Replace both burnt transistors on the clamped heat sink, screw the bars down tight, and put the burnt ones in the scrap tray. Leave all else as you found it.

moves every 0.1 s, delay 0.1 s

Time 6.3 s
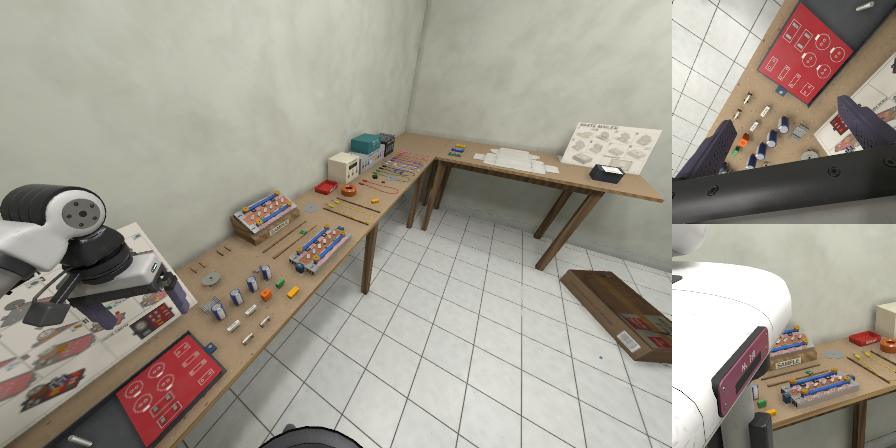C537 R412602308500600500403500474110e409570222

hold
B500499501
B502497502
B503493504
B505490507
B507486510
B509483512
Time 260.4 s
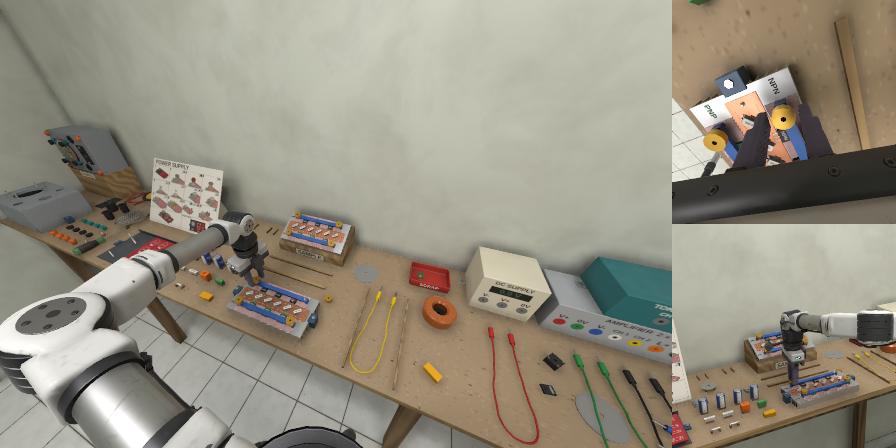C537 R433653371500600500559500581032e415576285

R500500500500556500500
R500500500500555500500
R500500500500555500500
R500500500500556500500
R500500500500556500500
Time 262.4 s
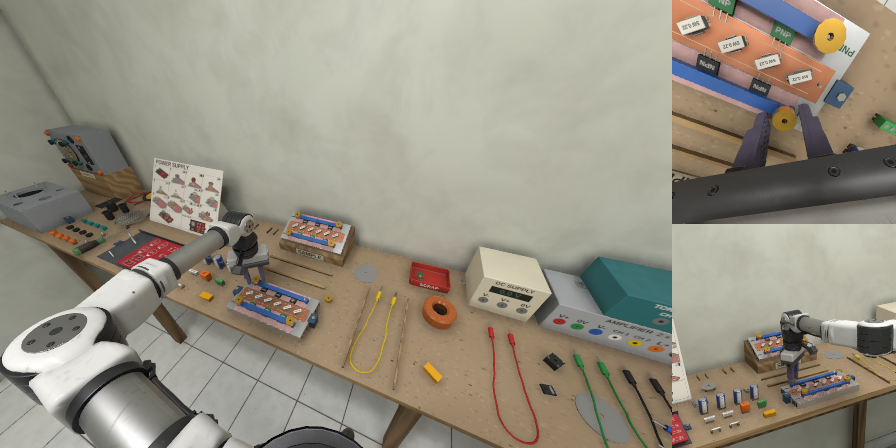C537 R433653371500600500403500474032e413582284

R500500500500500500468
hold
hold
hold
hold
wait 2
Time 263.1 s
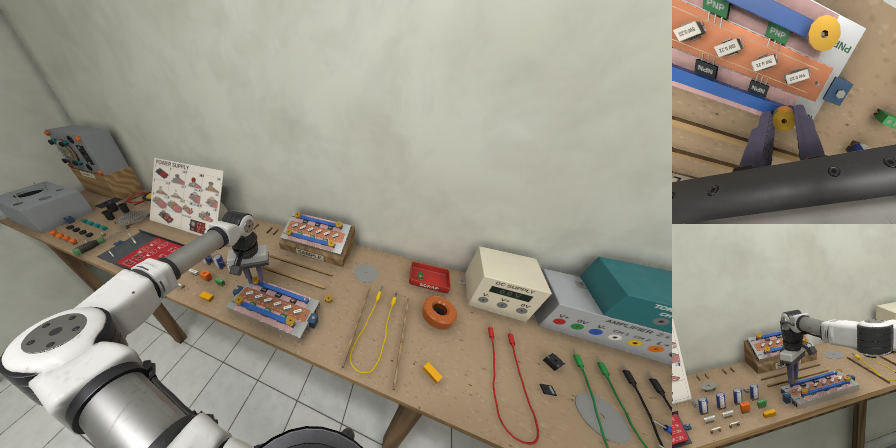C537 R433653371500600500403500476022e413582284

hold
R500500500500478500500
R500500500500457500500
R500500500500446500500e500501500
R500500500500445500500
R500500500500445500500
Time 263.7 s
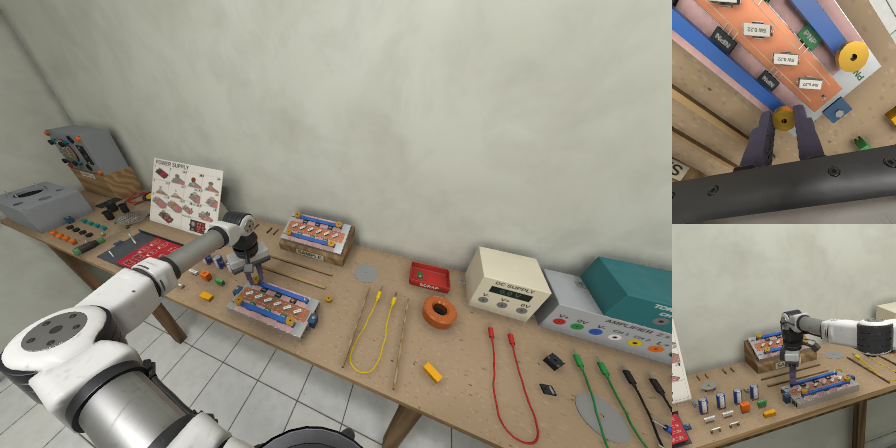C537 R433653371499600500425500434022e413582284

R500500500500445500500
R500500500500445500500
R500499500500445499500
R500499500500445499500
R500499499500445500500
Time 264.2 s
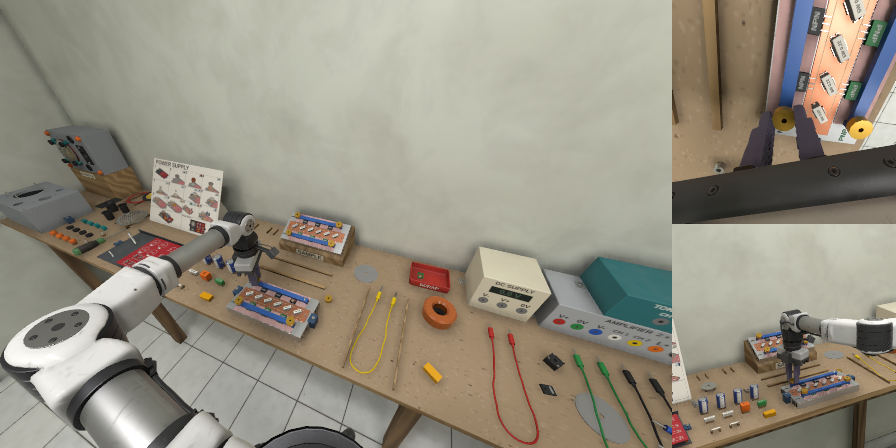C537 R433653371500600499511500401022e414581284

R500499499500445500500
R500499499500445500500
R500499499500445500500
R500499499500445500500
R500499499500445500500
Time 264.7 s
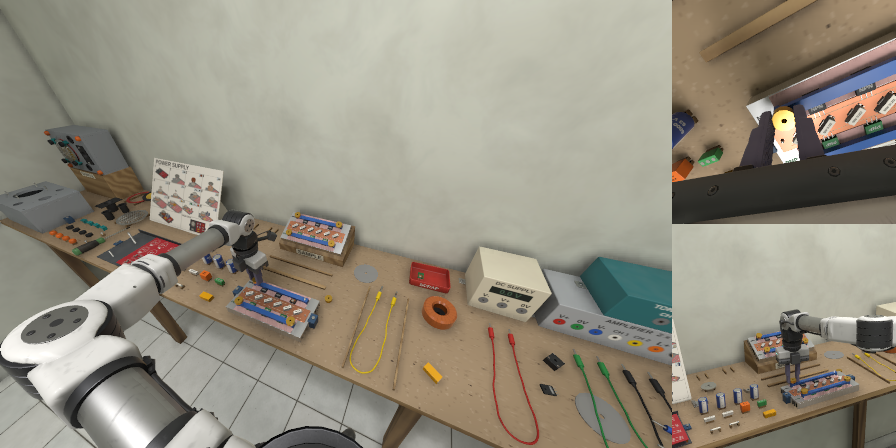C537 R433653372500600500588500453022e414579285

R500499499500444500500
R501498499500444500500e500497499
R501498499500445500500
R501498499500445499500
R501498499500445499500
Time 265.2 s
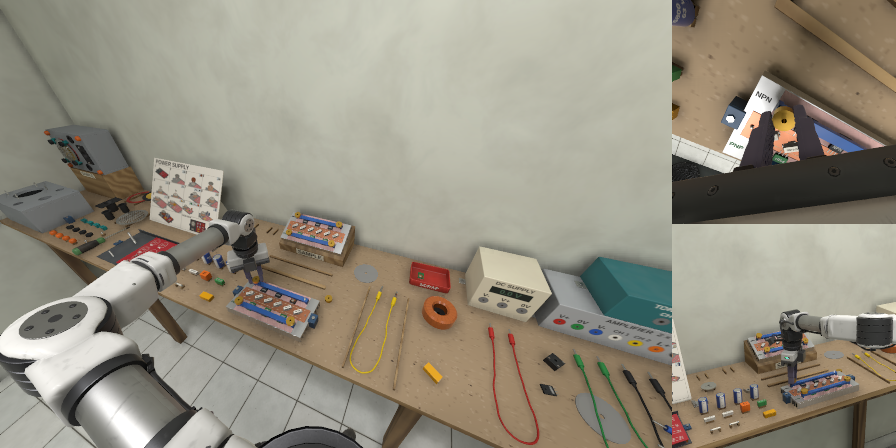C537 R433653371500600500589500546022e414577285

R501498499500445500500
R501498499500445500500
R501498499500445500500
R501498499500445500500
R501498500501445500500
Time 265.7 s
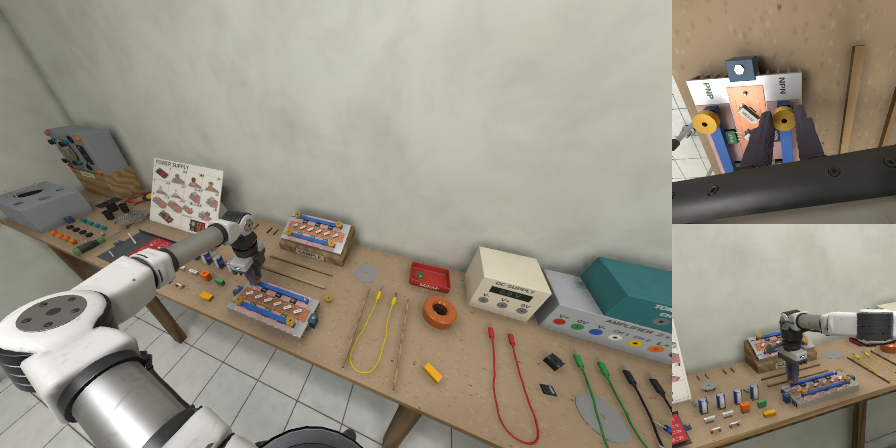C537 R433653371500600500512500599022e415574285

R501498500501449500500
R501498500500467500500e500499499
R501500500500486499500
hold
hold
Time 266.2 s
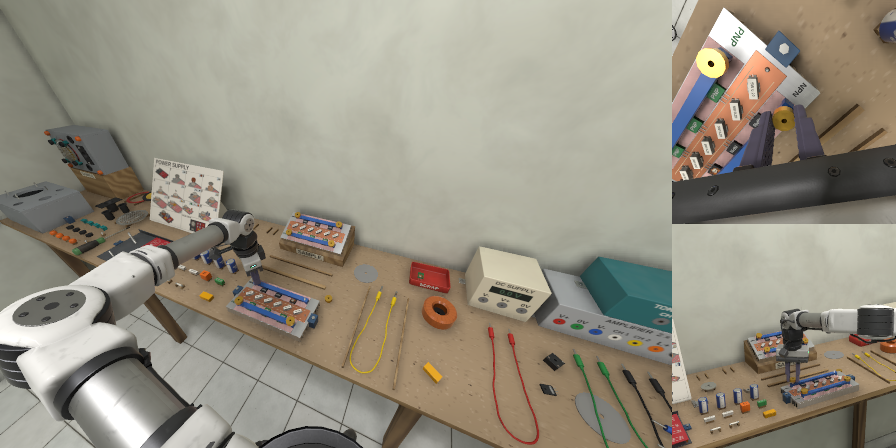C537 R433652371500600500446500584022e415572285

R499487502500504500500
R496476508500508500500
R488476523500513500500
R480488537500518500500
R479509540500520500500
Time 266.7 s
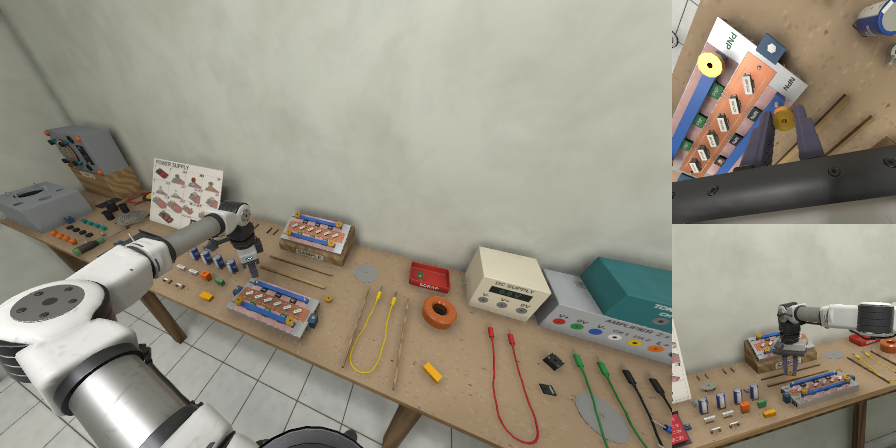C537 R430645376500600501455499589022e417571287

R483527532500520501500
R491541518500519501500
R496545507501517501500
R499536501501511500500
R499521500
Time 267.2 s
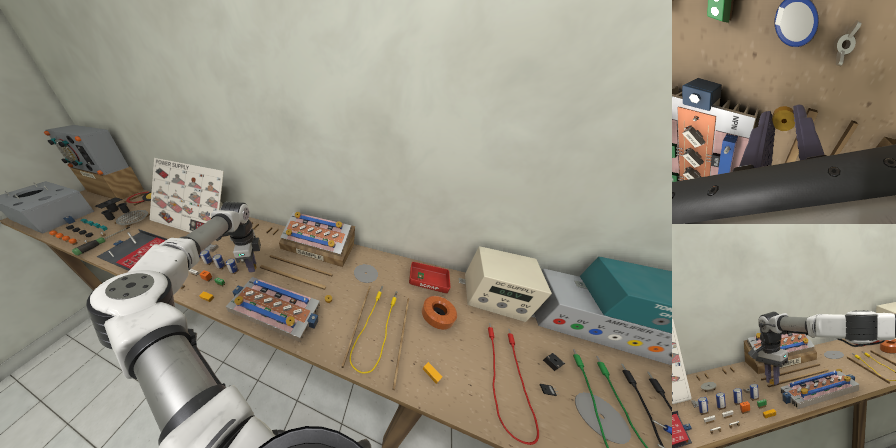C537 R424658388500600500487500599022e423582300

R500508500
hold
hold
R500501500500500500512
hold
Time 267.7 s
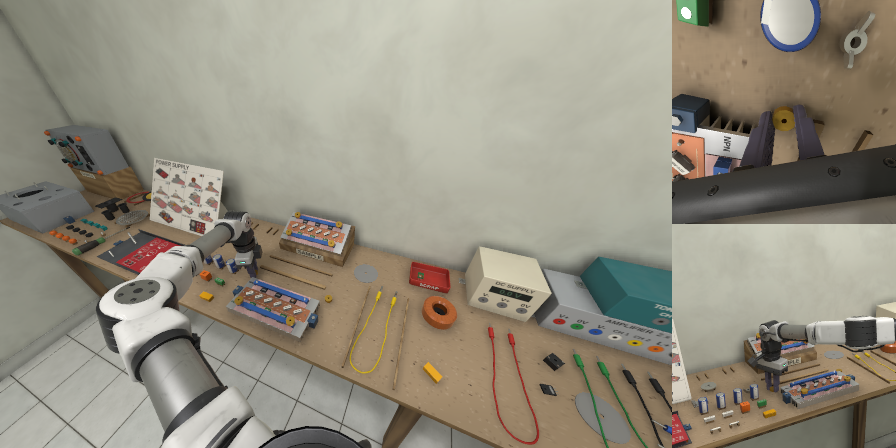C537 R424664388500600500491500600022e423585300

hold
R500500500
hold
hold
R500484500500500500492
R501469499
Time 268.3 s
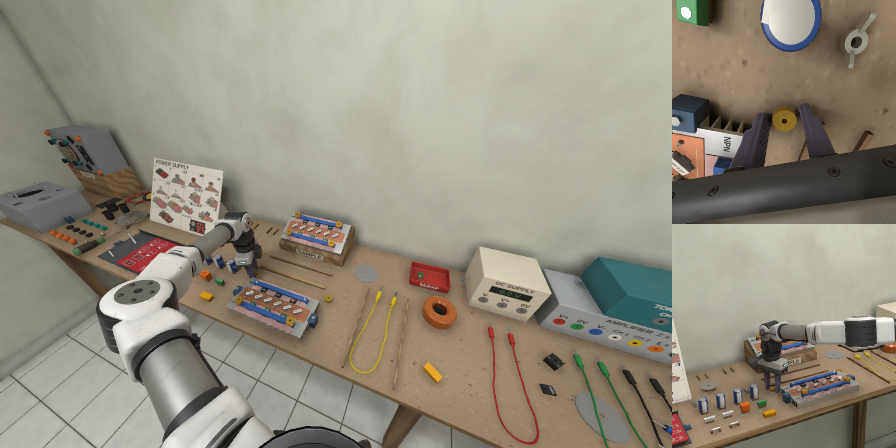C537 R424664388500600500491500600034e423585300

R503456497500504500500
R507456493500508500500
R519465484500512500500
R530479474499514500500
R537490468499515500500
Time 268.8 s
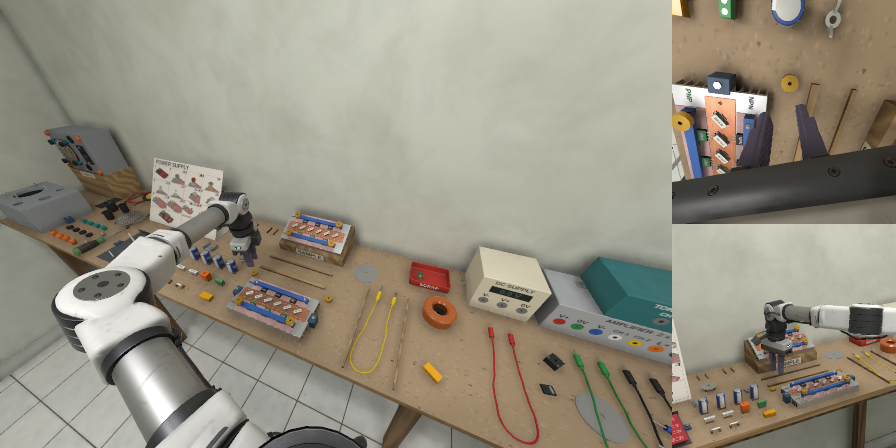C537 R429645384500600501503499600026e421574295

R539497467500515500500
R539502467500515500500
R538505468499514500500
R534512471499513499500
R527518477499512499500
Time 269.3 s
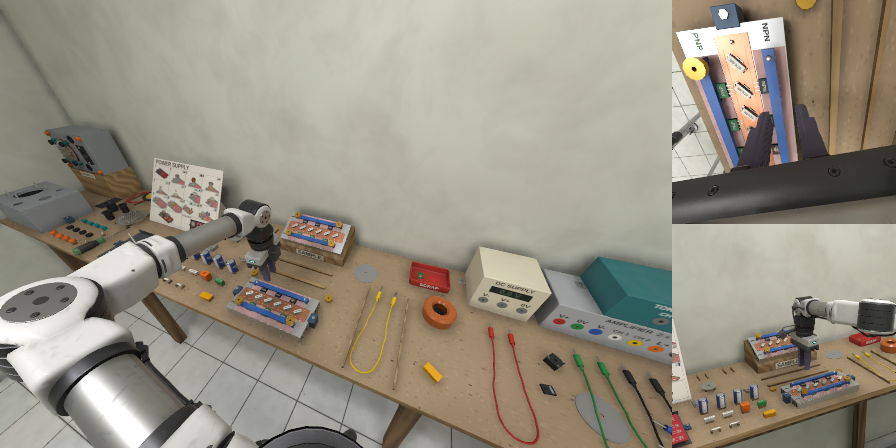C537 R448644368499600500529500596026e416568285

R515514487500508499500
R506506496
R500501500500500500500
hold
R500502500
R500510501
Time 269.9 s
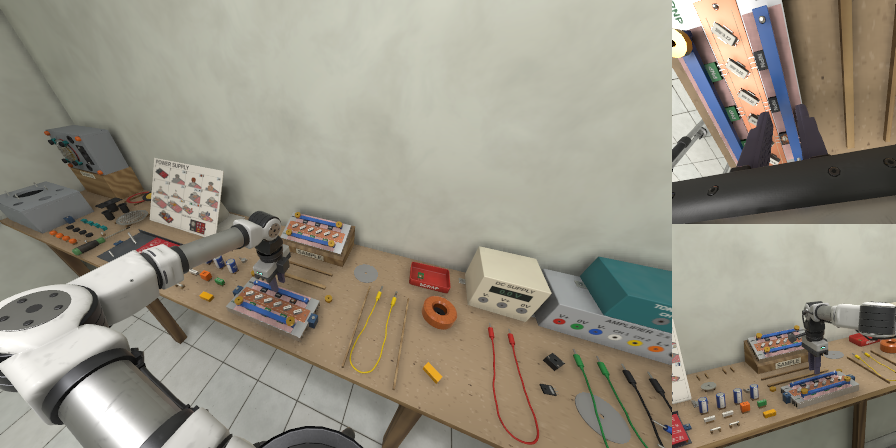C537 R454648363500600500537500593026e415570284

R500519502
R500520502
R500514500
R500507499
hold
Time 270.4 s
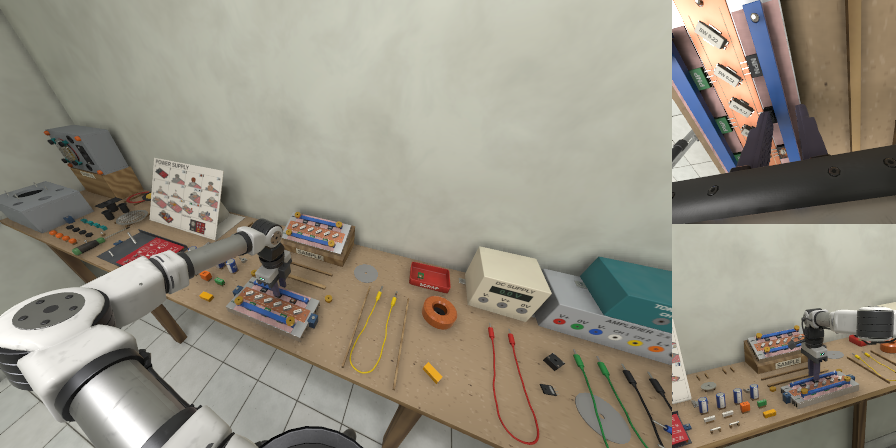C537 R454655363500600500537500593026e415573285

hold
R500500500500500500474
hold
hold
hold
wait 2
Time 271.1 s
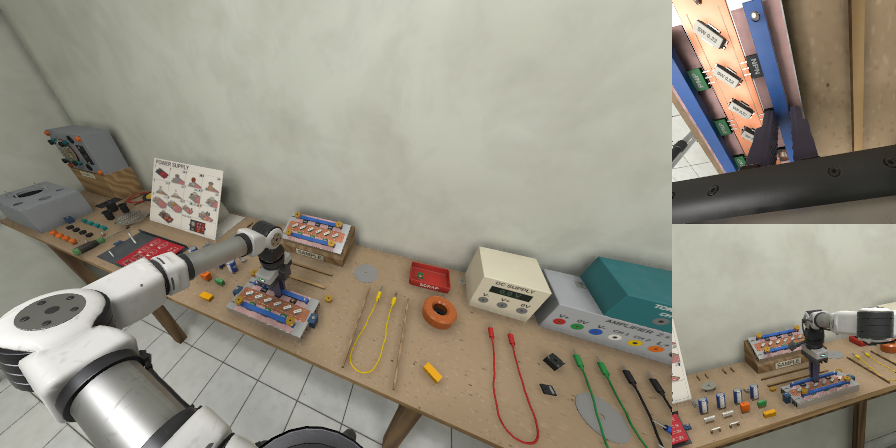C537 R454656363500600500537500593014e415574285

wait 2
R500494500
R500488500
R500481500
R500478503
R504478516
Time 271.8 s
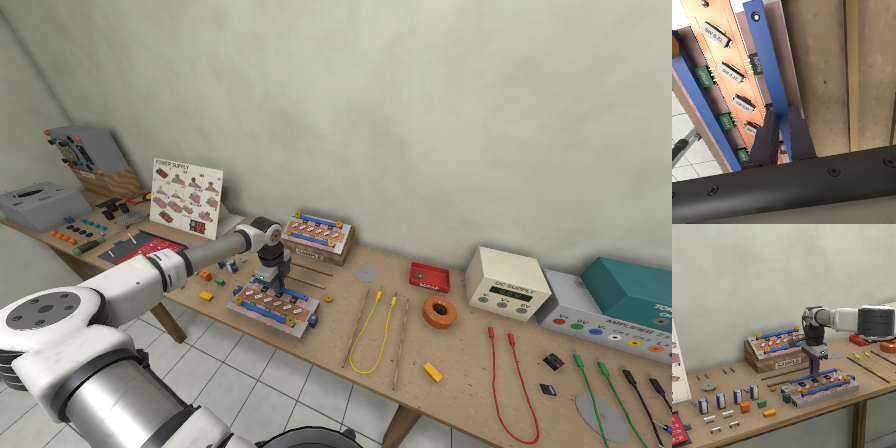C537 R454652363500600500537500593013e415571284

R509485530
R510507530
R507528522
R502539511
R501538504
